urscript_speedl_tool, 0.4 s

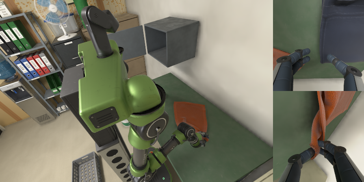R 321 855 446, 73 57 38, 15 -67 72, 0, tips 0 -6 145, 12 4 146, -12 4 147. L 26 801 895, 23 97 12, -31 -5 95, 44, tips 0 31 145, 12 -30 147, -12 -30 147. Base. Camera 935, -12 63 77, 98 18 0

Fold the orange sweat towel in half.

speedl(in_tool([0.004, 0.004, 0.000, 0.00, 0.00, -0.01]), a=5) # right
rq_move(255) # right
set_thumb([0.000, 0.000, 0.000]) # right
set_index([0.000, 0.000, 0.000]) # right
set_middle([0.000, 0.000, 0.000]) # right
speedl(in_tool([0.000, 0.006, 0.003, 0.01, 0.00, 0.00]), a=5) # left
rq_move(166) # left
set_thumb([0.000, 0.000, 0.000]) # left
set_index([0.000, 0.000, 0.000]) # left
set_middle([0.000, 0.000, 0.000]) # left
set_base([-0.003, -0.022, 0.010])
